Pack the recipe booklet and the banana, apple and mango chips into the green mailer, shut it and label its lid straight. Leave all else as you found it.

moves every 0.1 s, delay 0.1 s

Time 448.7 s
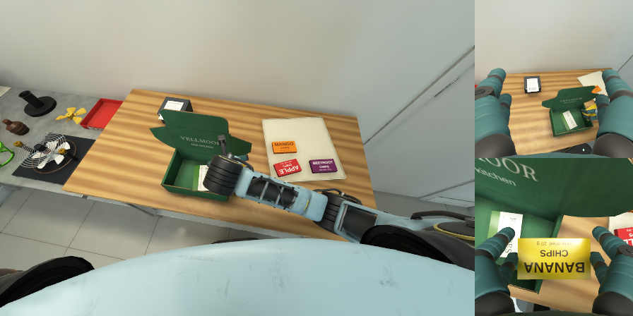C560 R491628317501585552598490514093t519445631i519554631m481556631r481444631e560611275 L413522305539539583592487463112t519566631i519434631m481434631r481566631e379574246 E495560

R442506510499506507500e450490503
R450505509499505507500m500489501e461485511
R465503506499504505500e475485514
R481502504r500512501
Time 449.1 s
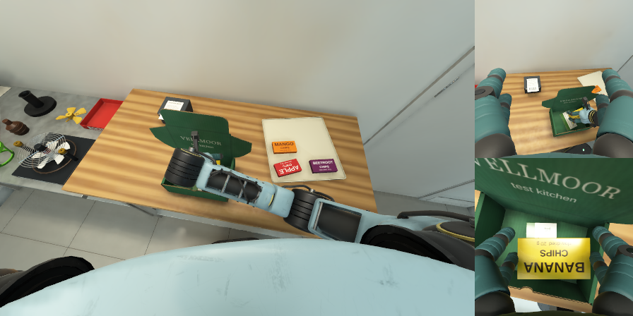C560 R471630320500586550600496506093t519445631i519554631m481555631r481444631e542608276 L413522305539539583592487463112t519566631i519434631m481434631r481566631e379574246 E495560

hold
Rm500488501
Rm500488502
hold
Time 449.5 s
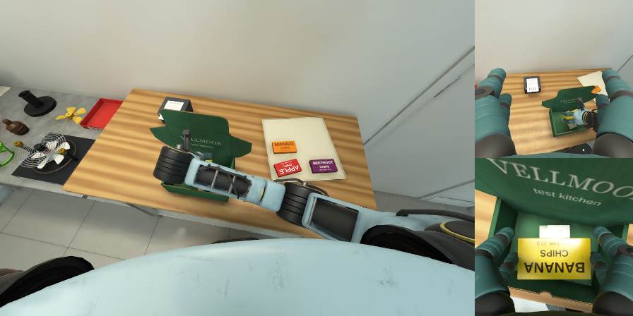C560 R466630321499587550600499504093t519445631i519554631m481555631r481445631e538605278 L414522305539539583592487463112t519566631i519434631m481434631r481566631e379574245 E495560

R502501500r500512502
R502510501
R502521502m500487502
R502535504r500513502
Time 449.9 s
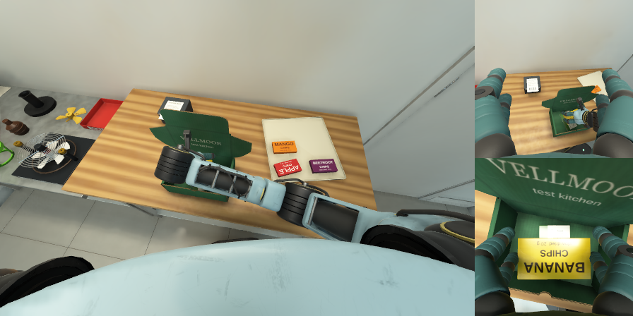C560 R466631321498587550600499504093t519445631i519554631m481556631r481445631e539605278 L413522305539539583592487463112t519566631i519434631m481434631r481566631e379574246 E495560

R503543505e507505495
R503541505e506504496
R502534504e504503497
R502526502e502502497
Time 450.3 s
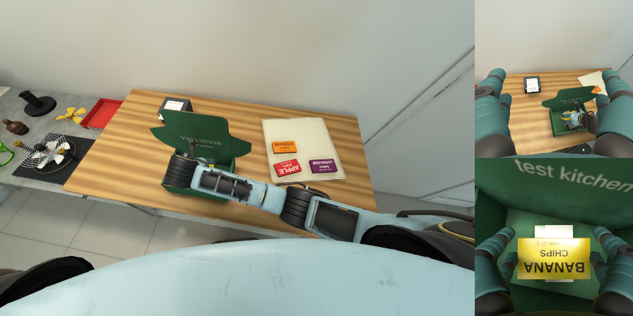C560 R466644323499587550600499504093t519445631i519554631m481555631r481445631e541607277 L413522305539539583592487463112t519566631i519434631m481434631r481566631e379574246 E495560

R502520500t500494500i500506500m500493503r500507503
R502512500t500491500i500509500m500497503r500503503
Rt500493500m500498503r500502503
Ri500504500m500499502r500501502
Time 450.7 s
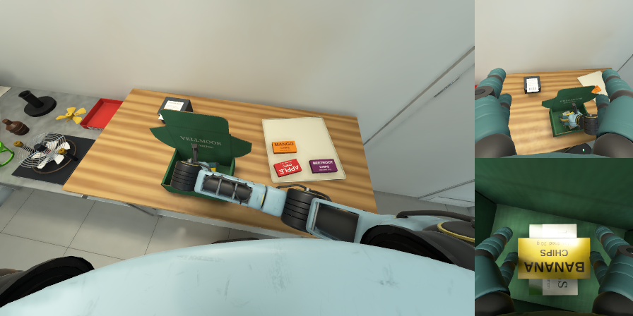C560 R467652324499587550600499504103t519440631i519559631m481556632r481444632e541608276 L413522305539539583592487463112t519566631i519434631m481434631r481566631e379574246 E495560

Rm500500501r500500501
Rm500501501r500499501
Rm500501500r500498500
Rm500502500r500498500
Rm500504498r500496498
Rm500504498
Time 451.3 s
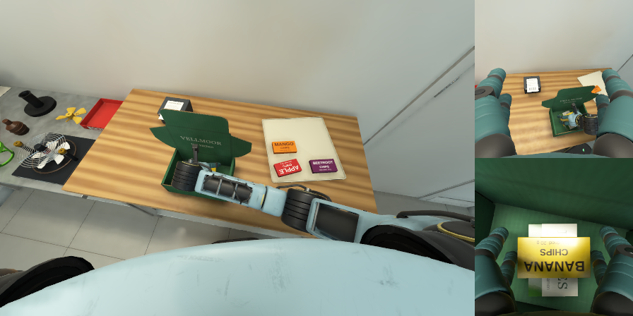C560 R467653324498587550600499504110t519437631i519563631m481559633r481441633e541608276 L413522305539539583592487463112t519566631i519434631m481434631r481566631e379574246 E495560

Rr500497498
Rm500502499
Rr500499499
R501492498
R500480496
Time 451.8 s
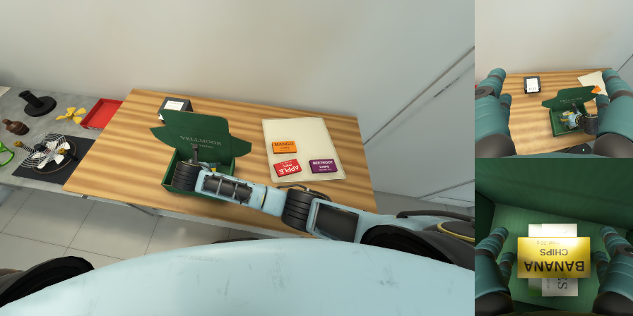C560 R467653324498587550600499504110t519437631i519563631m481563632r481438631e541608276 L413522305539539583592487463112t519566631i519434631m481434631r481566631e379574246 E495560

R500465494500499501500
R501453492500498501500
R504449490499495501500t500512500i500488500m500489500r500512500
R507453489499492501500
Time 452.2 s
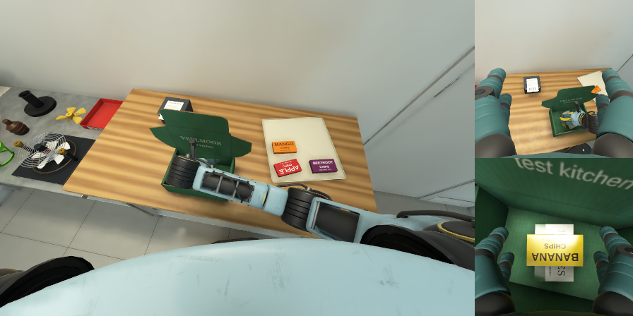C560 R466641322497587550600501506110t519437631i519563631m481563632r481438631e541607276 L413522305539539583592487463112t519566631i519434631m481434631r481566631e379574246 E495560

R510461488498488502500t500512500i500489500m500490500r500512500
R513468487497484502500t500510500i500490500m500490500r500511500
R515473487496481503500t500505500i500496500m500491500r500504500
R516476486496480503500t500505500i500496500m500497500r500505500
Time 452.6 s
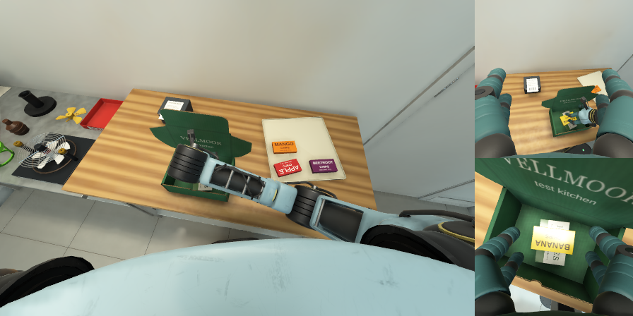C560 R469628319489588547598503518083t519451631i519550631m481551632r481451631e545608277 L413522305539539583592487463112t519566631i519434631m481434631r481566631e379574246 E495560

R517480486496479504500t500502500i500496500m500497500
R519483486496478503500i500498500m500499500
R522487487496477503500t500506500i500491500m500491500r500509500e531501503
R526490487495477502500t500502500i500498500m500499500r500503500e534500502
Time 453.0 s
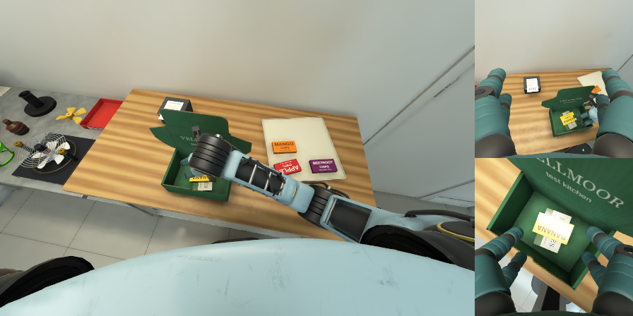C560 R474621314473589537589509544074t519456631i519546631m481546632r481455631e553609278 L413522305539539583592487463112t519566631i519434631m481434631r481566631e379574246 E495560

R530496487496477502500t500507500i500489500m500491500r500511500e538500499
R534501487496477501500t500497500i500502500m500502499r500497500e542499494
R540507488496477501500e548498491
R545511490497477501500e554495487
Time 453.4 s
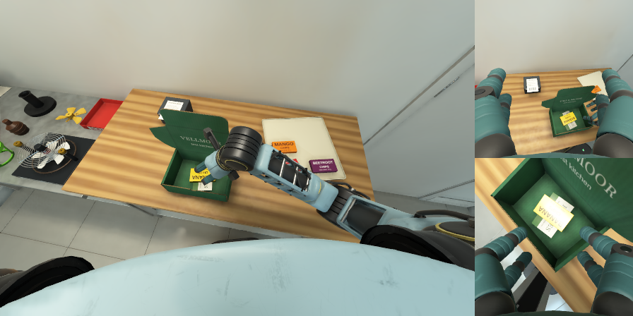C560 R484619309463590524574513566065t519459631i519540632m481541632r481461631e566609278 L413522305539539583592487463112t519566631i519434631m481434631r481566631e379574246 E495560

R551513493497477501500e559490484
R555511497498478501500
R559509502499478502500
R562507506500478503500
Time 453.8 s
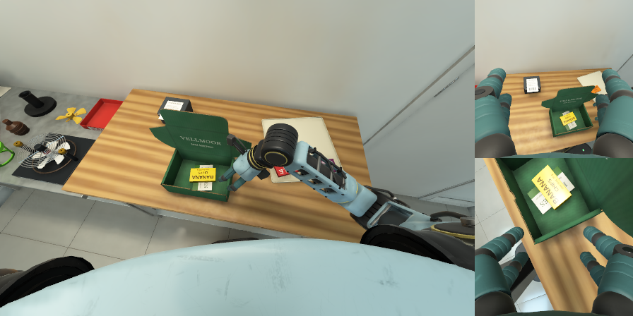C560 R501623307457589511554516583072t519456631i519544632m481544631r481457631e585606273 L413522305539539583592487463112t519566631i519434631m481434631r481566631e379574246 E495560

R562506511501477503500
R560507515502478503500
R556509518504478503500
R552512521505478502500
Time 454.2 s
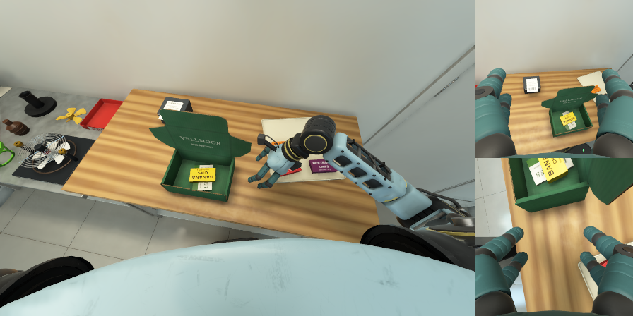C560 R521626311452588500530516594072t519456631i519544632m481544631r481456631e604596266 L413522305539539583592487463112t519566631i519434631m481434631r481566631e379574246 E495560

R548514523506478502500
R545516526506478501500
R542517527507478501500
R541517527507478501500
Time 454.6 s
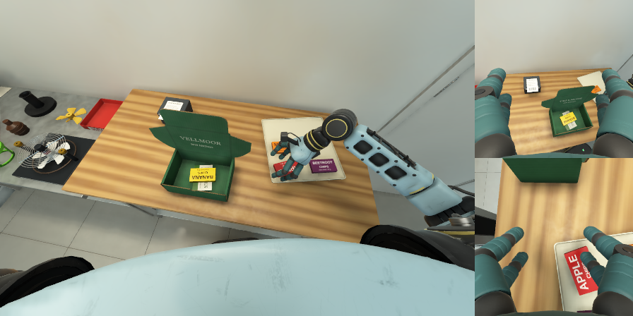C560 R537631319450586493504511599072t519456631i519544632m481544631r481456631e612589264 L413522305539539583592487463112t519566631i519434631m481434631r481566631e379574246 E495560

R538518525507479501500
R533520522507481501500
R523524517506485501500
R511528510504490500500
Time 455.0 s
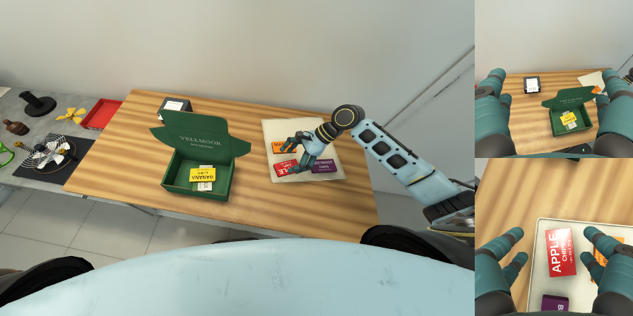C560 R549637328451586488480503598072t519456631i519544632m481544631r481456631e612588266 L413522305539539583592487463112t519566631i519434631m481434631r481566631e379574246 E495560

R500530504502494500500
R494528499
R493521498
R496511497501500499500
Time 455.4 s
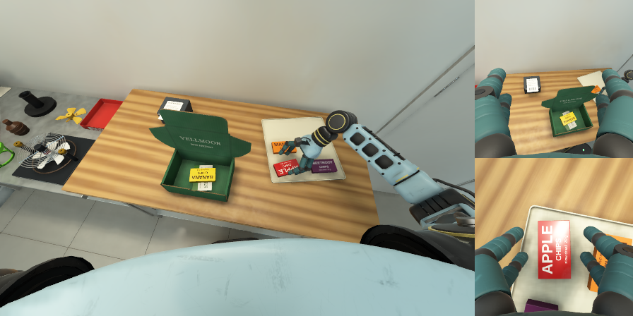C560 R550647330451586486473501596072t519456631i519544632m481544631r481456631e608591268 L413522305539539583592487463112t519566631i519434631m481434631r481566631e379574245 E495560

R498504498
hold
R500500499
hold
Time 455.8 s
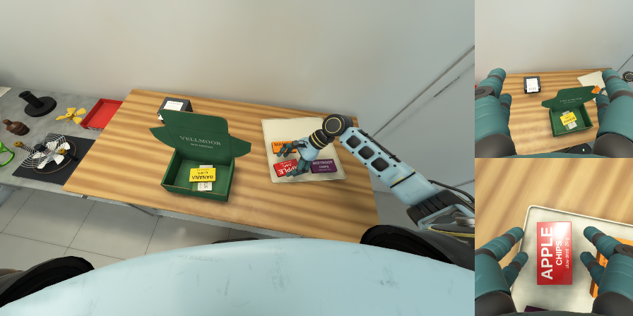C560 R549649329452587486473500596072t519456631i519544632m481544631r481456631e607592268 L413522305539539583592487463112t519566631i519434631m481434631r481566631e379574246 E495560

R500501499
R499505499
R499511498
R498516498500499500500
R498517498
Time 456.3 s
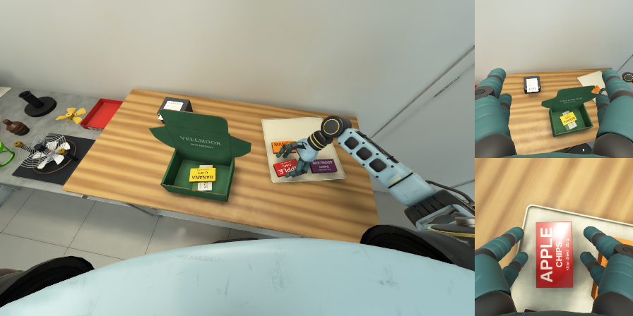C560 R549651329452587486473500596072t519456631i519544632m481544631r481456631e607593268 L413522305539539583592487463112t519566631i519434631m481434631r481566631e379574246 E495560

R498512499
hold
hold
Rt500505500i500495500m500494500r500505500
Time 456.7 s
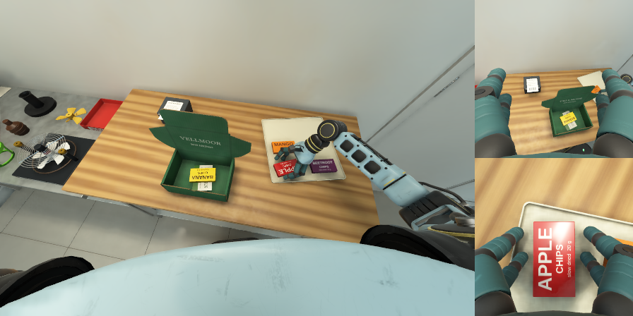C560 R548655329452587486472500596072t519456631i519544632m481544631r481456631e605595268 L413522305539539583592487463112t519566631i519434631m481434631r481566631e379574245 E495560

Rt500511500i500489500m500489500r500511500
hold
Rt500503500i500495500r500506500
Rt500508499i500487498m500486498r500514498
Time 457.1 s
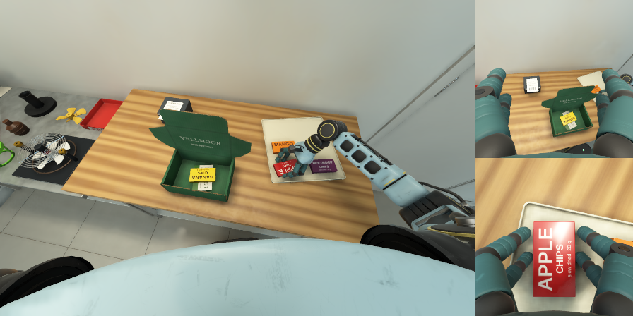C560 R548655329452587486472500596054t519466631i519535632m481535631r481464631e605595268 L413522305539539583592487463112t519566631i519434631m481434631r481566631e379574246 E495560

Rt500513498i500481496m500479496r500521496
Rt500513497i500481495m500479495r500522495
Rt500496501i500506501m500499501r500502500
hold
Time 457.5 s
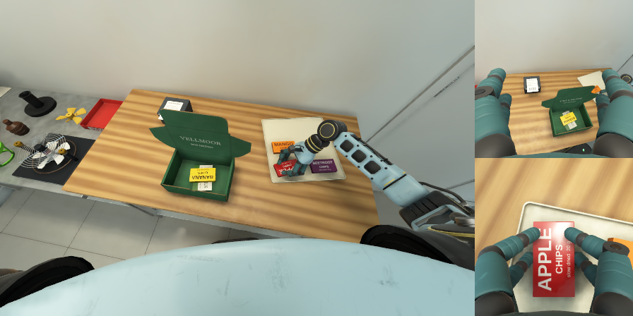C560 R548655329452587486472500596025t519477629i519518628m481533631r481467631e605594268 L413522305539539583592487463112t519566631i519434631m481434631r481566631e379574246 E495560

Rm500499500
Rt500497500
Rr500504500
Rm500497500
hold
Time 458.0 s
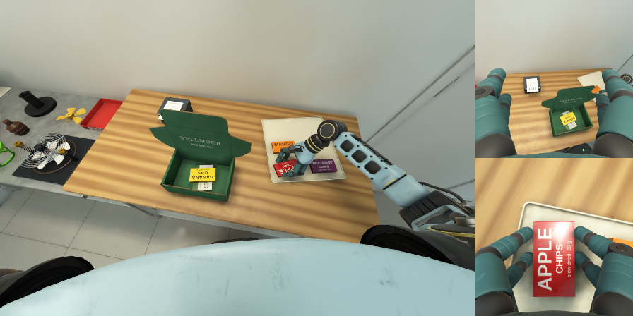C560 R548655329452587486472500596049t519468631i519532631m481534631r481466631e605594268 L413522305539539583592487463112t519566631i519434631m481434631r481566631e379574246 E495560

Rm500496500r500505499
hold
Rm500495499r500505499
Rr500505499
Rr500506499
Rm500494499e503496503
Re508488507
Rr500506499e512480511
Rm500493499r500507499e513476513
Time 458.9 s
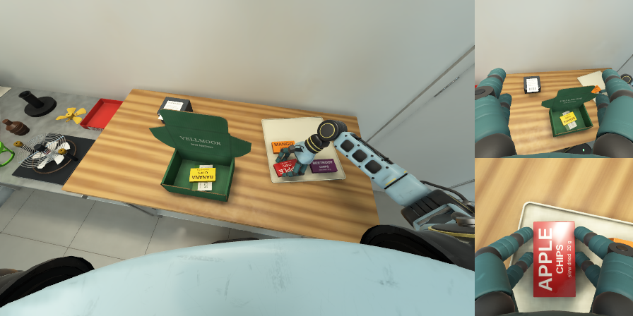C560 R548655329452587486472500596049t519468631i519532631m481535631r481466631e606593269 L413522305539539583592487463112t519566631i519434631m481434631r481566631e379574246 E495560

Re512475514
R501495499m500492500
R501487499e508484506
R499478497
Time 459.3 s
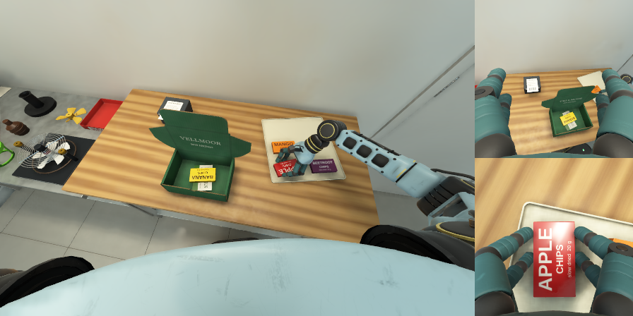C560 R548655329452587486472500596049t519468631i519532631m481534631r481466631e610585273 L413522305539539583592487463112t519566631i519434631m481434631r481566631e379574246 E495560

R496470495500502500500m500491499
R487468487500505500500r500508500
R475470477499510500500
R465474468499514500500m500491499
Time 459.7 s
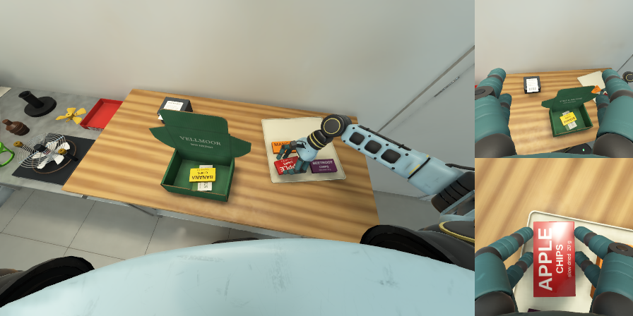C560 R546646328452587487474500597049t519468631i519532631m481534631r481466631e614580272 L413522305539539583592487463112t519566631i519434631m481434631r481566631e379574245 E495560

R458476462499516500500r500509499
R454477459499518500500m500490499
R453478460499518500500
R452481465499519500500m500490498
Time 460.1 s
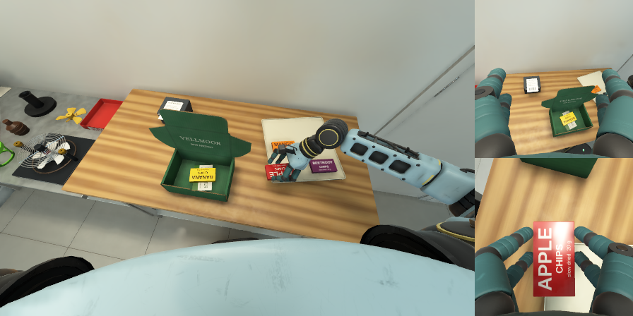C560 R535639318452587494489501599049t519468631i519532631m481534631r481466632e617577269 L413522305539539583592487463112t519566631i519434631m481434631r481566631e379574246 E495560

R452484474499520499500r500510498
R451488485499521499500m500490498
R451491495500522499500
R452493504500522499500r500511498
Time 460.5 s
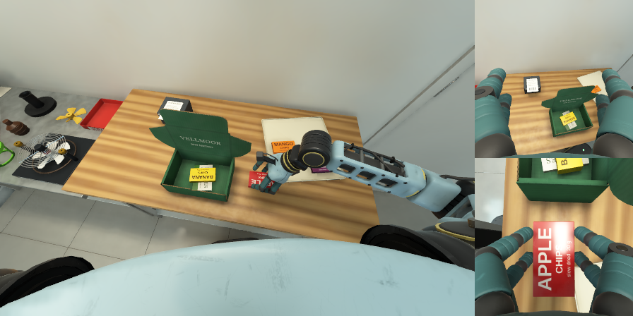C560 R517632307453588506515501599049t519468631i519532631m481533631r481466631e612584271 L413522305539539583592487463112t519566631i519434631m481434631r481566631e379574246 E495560

R453495509500523499500
R456497511500523499500m500489498
R461498511500523499500r500511498e451524517
R465499510501523499500e454519513
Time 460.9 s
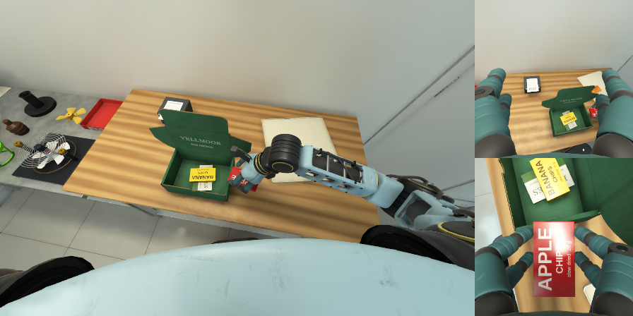C560 R501631310458589517540501592049t519468631i519532631m481534631r481466631e596597278 L413522305539539583592487463112t519566631i519434631m481434631r481566631e379574245 E495560

R469499509501523500500e457516510
R472499508501523500500r500512498
R474500507501523500500m500488498
R475499507502523500500
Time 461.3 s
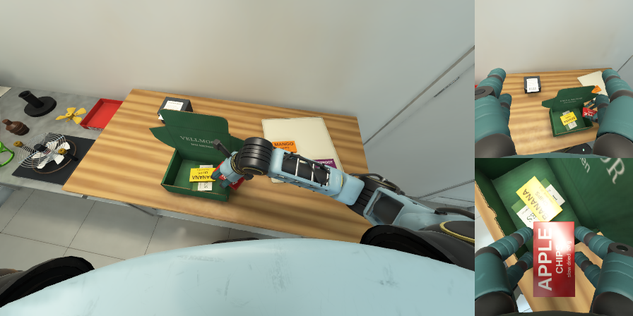C560 R489631313465589528563501577049t519468631i519532631m481533631r481466631e580603282 L413522305539539583592487463112t519566631i519434631m481434631r481566631e379574245 E495560

R476499506502523501500
R478499506502523501500
R479500505502523501500r500513498
R479500505502522501500
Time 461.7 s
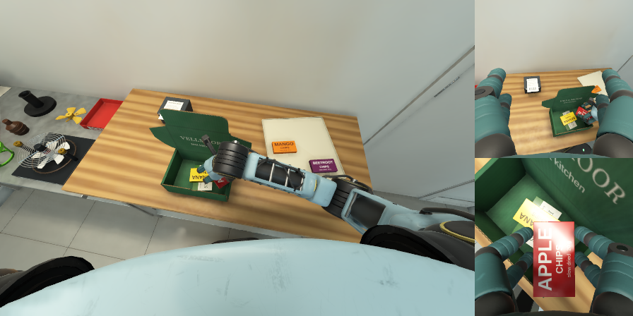C560 R481630316474589538582500557049t519468631i519532631m481533631r481466631e567607282 L413522305539539583592487463112t519566631i519434631m481434631r481566631e379574245 E495560

R479500505502522501500m500487498e462499499
R480499505502523501500e462497499
R480499506502523501500
R480499506502523501500r500514498
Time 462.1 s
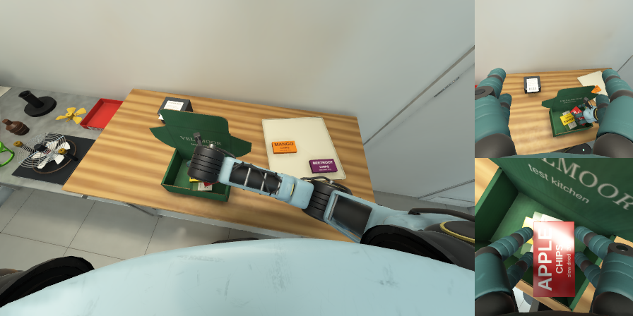C560 R474631319484588545594500533049t519468631i519532631m481533631r481466631e554607281 L413522305539539583592487463112t519566631i519434631m481434631r481566631e379574246 E495560

R479499505502522501500
R484499503501518501500
R491499501m500486498
R498499500501504500500
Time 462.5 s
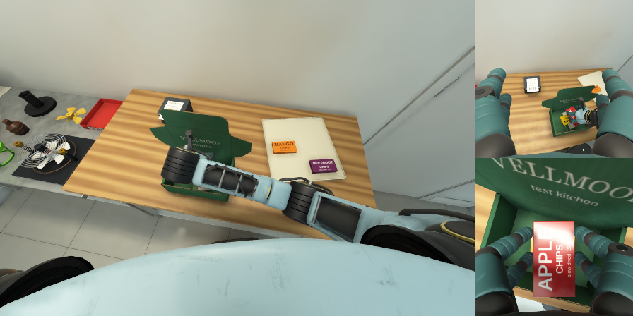C560 R467631321496587549600500508049t519468631i519532631m481533631r481467631e541605279 L413522305539539583592487463112t519566631i519434631m481434631r481566631e379574246 E495560

hold
hold
R501499499r500515497
hold
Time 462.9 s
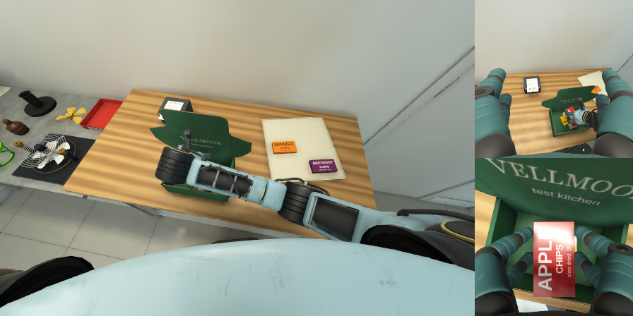C560 R466631321498586550600500504049t519468631i519532631m481533631r481467631e539605279 L414522305539539583592487463112t519566631i519434631m481434631r481566631e379574246 E495560

R500504500m500485497
R501514502
R502525504
R503535505
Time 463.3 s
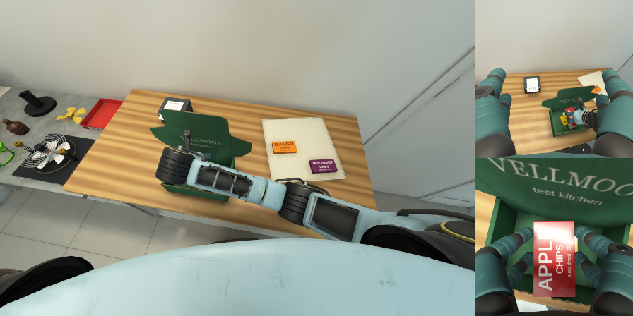C560 R466632321498586550600500504049t519468631i519532631m481533631r481467631e539605279 L413522305539539583592487463112t519566631i519434631m481434631r481566631e379574246 E495560

R503537505
R503533504
R502525503r500515497
R501519501m500484497
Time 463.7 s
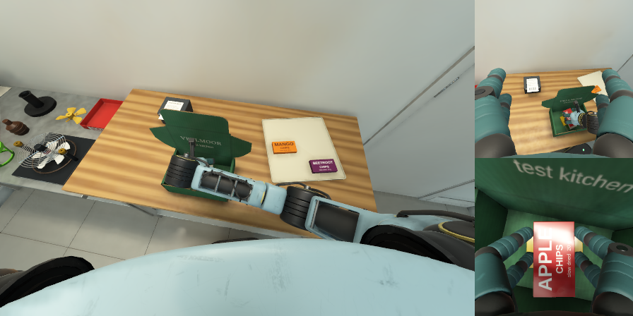C560 R466644323499586550600499504049t519468631i519532631m481533631r481467631e541607276 L413522305539539583592487463112t519566631i519434631m481434631r481566631e379574246 E495560

R501513500t500491500i500509500m500493499r500506499
Rm500495499r500505499
Rm500496499r500503499
R501500499m500498500r500503500
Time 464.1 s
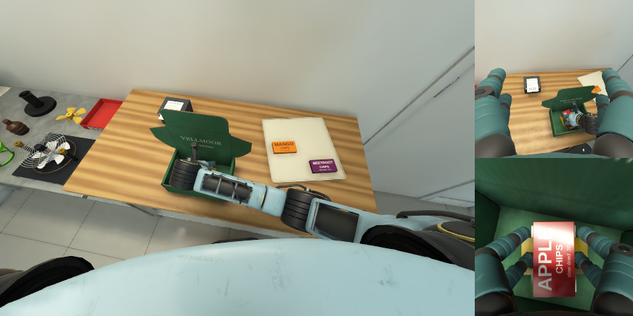C560 R466650324498586550600499504056t519464631i519536632m481533631r481466631e541608275 L413522305539539583592487463112t519566631i519434631m481434631r481566631e379574246 E495560

Rm500499500r500501500
Rm500500499r500501500
Rm500501500r500499500
Rm500502500r500498500
Rm500502500r500497500
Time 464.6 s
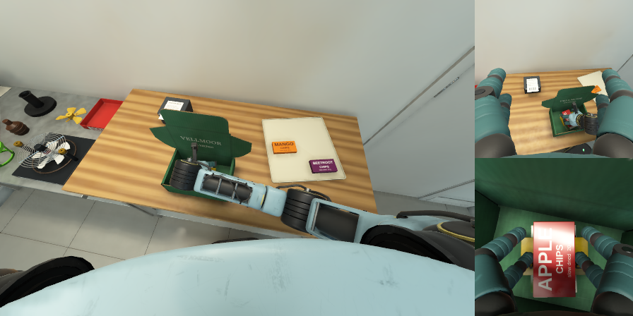C560 R466650324498586550600500504066t519459631i519541631m481535631r481465631e541608275 L413522305539539583592487463112t519566631i519434631m481434631r481566631e379574246 E495560

Rm500504500r500496500
Rm500504500r500496500
Rm500504500r500496500
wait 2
R501486497
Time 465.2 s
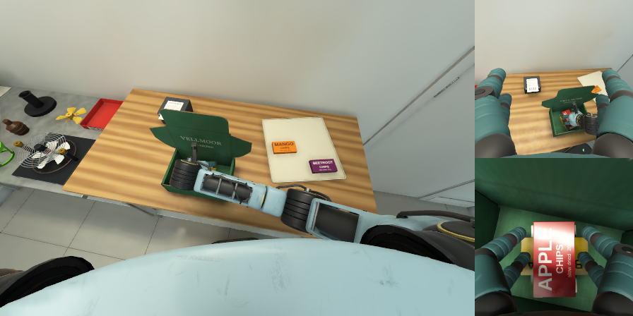C560 R466650324498586550600500504066t519459631i519541631m481540631r481460631e541608275 L413522305539539583592487463112t519566631i519434631m481434631r481566631e379574246 E495560

R501472495
R504458492
R510453490t500494500i500506500m500506500r500494500
R523458489501498500500t500482500i500518500m500518500r500482500e511508491
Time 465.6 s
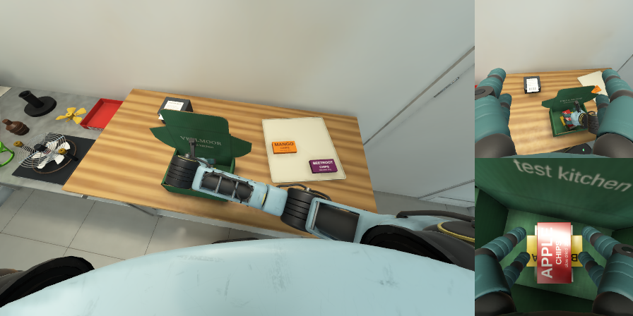C560 R466643323498586550600500504066t519459631i519541631m481541631r481459631e541607276 L413522305539539583592487463112t519566631i519434631m481434631r481566631e379574246 E495560

R536468488503497500500t500477500i500524500m500524500r500475500e521515480
R551481488504497500500m500520500r500480500e533522466
R561490487505497500500t500490499e544521463
R567495487505496499500t500497500
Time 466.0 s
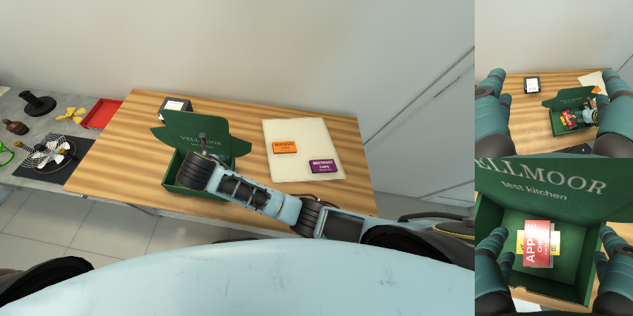C560 R479630319495585553600501508112t519436631i519564632m481564631r481436631e548612270 L413522305539539583592487463112t519566631i519434631m481434631r481566631e379574246 E495560

R568498487505496499500
R566501489504496498500
R563506493502496497500e564494482
R558515499499496495500e557489487
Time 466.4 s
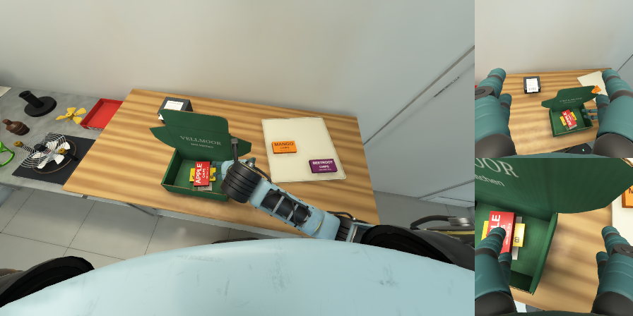C560 R501629315492582557599500513112t519434631i519566631m481566631r481434631e568616260 L413522305539539583592487463112t519566631i519434631m481434631r481566631e379574246 E495560

R552524505496497493500e547487492
R546532514493498491500
R541534522491499491500
R540528530492501493500
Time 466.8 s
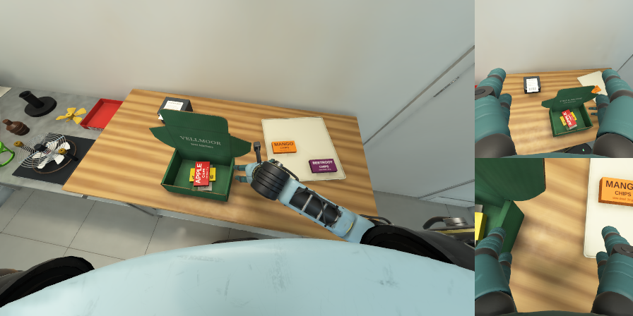C560 R518638318497585552598493517112t519434631i519566631m481566631r481434631e585612257 L413522305539539583592487463112t519566631i519434631m481434631r481566631e379574246 E495560

R540519535494502497500
R542506540498504500500e519487511
R544496544500505503500
R545489546502505505500
